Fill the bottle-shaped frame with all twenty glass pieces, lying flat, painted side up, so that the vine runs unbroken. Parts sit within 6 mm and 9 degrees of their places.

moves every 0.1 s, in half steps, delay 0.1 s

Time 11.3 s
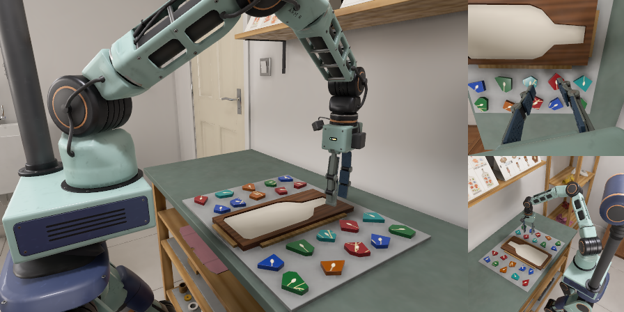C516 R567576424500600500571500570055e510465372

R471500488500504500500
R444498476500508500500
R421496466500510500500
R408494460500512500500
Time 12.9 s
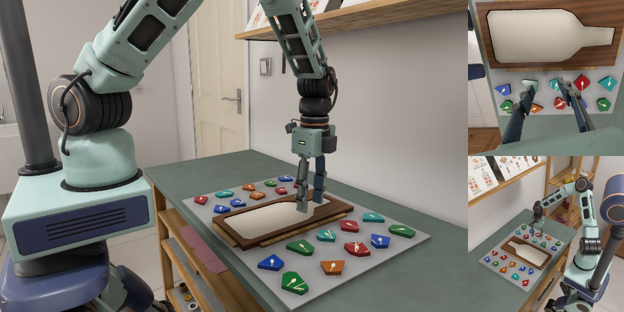C516 R549576416500600500571500570058e499452364

R594536532498464499500
R593540530500464497500
R589544529500464497500e551586526
R570540521500472497500e537570521
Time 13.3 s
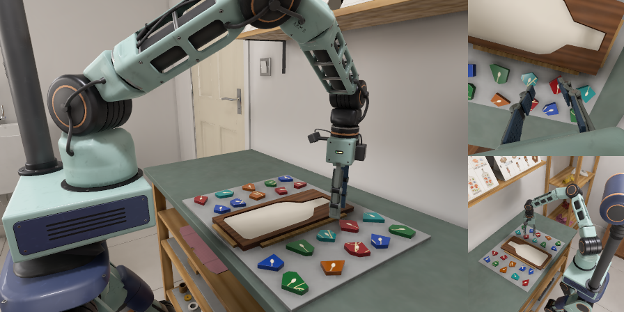C516 R569584423499600500550501587058e512469370

R544530514500484497500
R520514507501492496500
hold
R501500498
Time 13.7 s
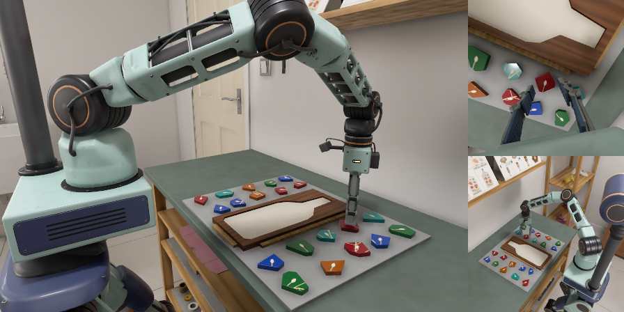C516 R577590425500600500539500592058e518481374

hold
R500502500
R500510500
R500520500
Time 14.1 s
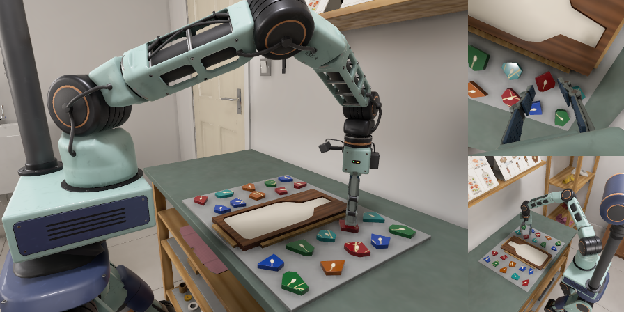C516 R577590425501600500539500592058e518480373

R500522500
R500518500
R500512500
R502506501500500500484
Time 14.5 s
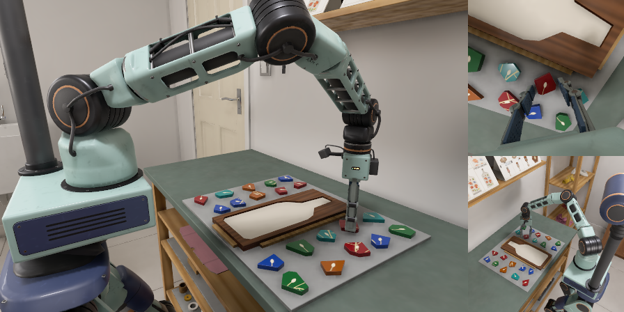C516 R577594425501600500539500592058e519483374

hold
hold
hold
R500498500
